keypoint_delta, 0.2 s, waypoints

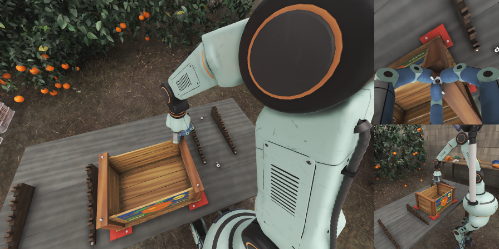R -34 538 358, 0 100 0, 74 0 -67, 9, tips 0 -11 133, 12 7 132, -11 6 132. Base. Head -18 52. Camera 721, 0 79 62, 100 0 0

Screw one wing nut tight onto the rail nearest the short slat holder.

R501499500504500497496500502t500515488i481489483m519490483 B500500500 E500500
